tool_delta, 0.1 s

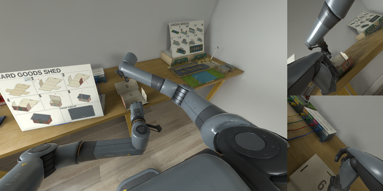R -150 447 610, 2 100 5, -58 -3 81, 28, tips 17 16 108, 27 77 109, 6 44 75, -13 40 67. L -32 479 349, -11 80 59, 16 60 -79, 0, tips 24 -44 81, 24 -48 124, 6 -43 75, -13 -40 67. Base. Head -21 46. Camera 520, 0 72 69, 100 0 0

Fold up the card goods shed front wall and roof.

R506525490489504500499t500499500i500500500m500500500r500500500 L501501495493501502500t500500499i500501499m500500500r500500500 B500500500 E501500
